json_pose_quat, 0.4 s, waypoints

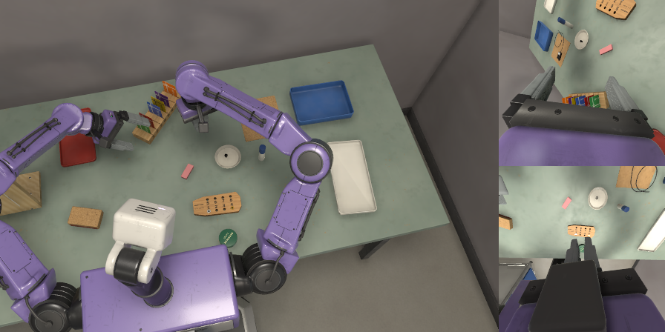R 492 -158 348, 0 -1 -100, 25 -97 1, 13. L 555 33 238, 1 -74 -68, -30 64 -70, 94. Base. Camera -140 -144 1438, 40 -10 -91, -20 -98 2
{"right": {"position": [0.492, -0.158, 0.348], "rotation": [0.006, 0.992, 0.125, 0.001], "gripper": 0.013}, "left": {"position": [0.555, 0.033, 0.238], "rotation": [0.058, 0.142, -0.904, 0.398], "gripper": 0.094}, "base": [0.000, 0.000, 0.000]}

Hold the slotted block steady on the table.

{"right": {"position": [0.556, -0.137, 0.329], "rotation": [0.009, 0.977, 0.214, 0.008]}, "left": {"position": [0.578, -0.014, 0.242], "rotation": [0.092, 0.293, -0.786, 0.537]}}
